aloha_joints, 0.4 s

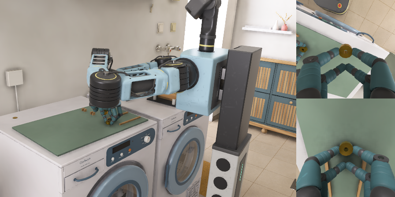R joints 77 -3 -90 68 -102 86 -102, 461 86 874, -1 0 -100, 99 -12 -1, 21, tips 18 -17 130, 19 20 131, -19 7 127, -19 -6 127. L joints 81 73 -74 127 -87 98 160, 381 270 999, 0 1 -100, -29 96 1, 20, tips 18 18 130, 19 -18 130, -19 -6 126, -19 6 126. Torso joints 696. Base. Camera -345 1144 1420, 47 -83 -30, -86 -51 6
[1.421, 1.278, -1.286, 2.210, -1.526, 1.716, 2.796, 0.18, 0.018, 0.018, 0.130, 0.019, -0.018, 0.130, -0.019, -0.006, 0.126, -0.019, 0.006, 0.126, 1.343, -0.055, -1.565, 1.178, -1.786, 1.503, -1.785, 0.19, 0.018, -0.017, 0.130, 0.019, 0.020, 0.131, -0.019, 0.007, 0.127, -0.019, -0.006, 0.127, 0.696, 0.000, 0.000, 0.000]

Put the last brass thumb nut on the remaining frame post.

[1.421, 1.278, -1.285, 2.210, -1.525, 1.716, 2.797, 0.05, 0.018, 0.003, 0.125, 0.019, 0.003, 0.121, -0.019, 0.002, 0.123, -0.019, -0.002, 0.123, 1.368, -0.049, -1.547, 1.197, -1.769, 1.529, -1.778, 0.06, 0.018, -0.011, 0.129, 0.019, 0.009, 0.128, -0.019, 0.009, 0.128, -0.019, -0.009, 0.128, 0.697, 0.000, 0.000, 0.000]
